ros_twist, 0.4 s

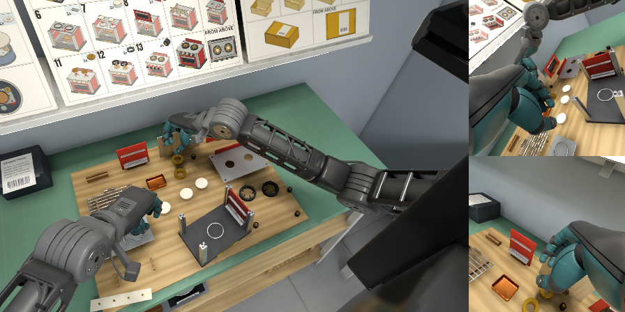R 621 23 144, 10 32 -94, 98 15 15, 21, tips 15 28 124, 24 63 125, 6 65 125, -10 40 66. L 425 172 194, 14 -16 -98, -59 78 -21, 15, tips 15 -32 124, 24 -62 125, 7 -62 125, -10 -40 66. Base. Camera 113 222 798, 48 -39 -79, -55 -83 9

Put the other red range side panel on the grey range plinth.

right_twist: {linear: {x: 0.130, y: 0.169, z: -0.041}, angular: {x: 0.15, y: 0.18, z: -0.48}}
right_gripper: {position: 0.022}
right_thumb: {thumb_x: -0.001, thumb_y: -0.010, thumb_z: 0.004}
right_index: {index_x: 0.001, index_y: 0.010, index_z: 0.003}
right_middle: {middle_x: 0.002, middle_y: 0.006, middle_z: 0.003}
right_ring: {ring_x: 0.000, ring_y: -0.001, ring_z: 0.003}
left_twist: {linear: {x: 0.019, y: 0.159, z: 0.034}, angular: {x: -0.09, y: -0.04, z: 0.43}}
left_gripper: {position: 0.016}
left_thumb: {thumb_x: 0.000, thumb_y: 0.000, thumb_z: 0.000}
left_index: {index_x: 0.000, index_y: 0.000, index_z: 0.000}
left_middle: {middle_x: 0.000, middle_y: 0.000, middle_z: 0.000}
left_ring: {ring_x: 0.000, ring_y: 0.000, ring_z: 0.000}
cmd_vel: {linear: {x: 0.000, y: 0.000}, angular: {z: 0.000}}
